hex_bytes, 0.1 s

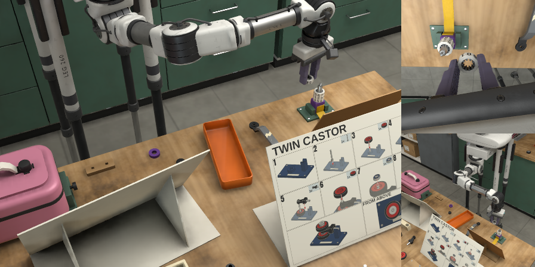R 278 904 1178, -1 100 1, -80 0 -60, 29. Base. Camera 1055, -2 69 73, 100 3 0

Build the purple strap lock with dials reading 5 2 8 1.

81E7818297FC8017D3FFF800800800
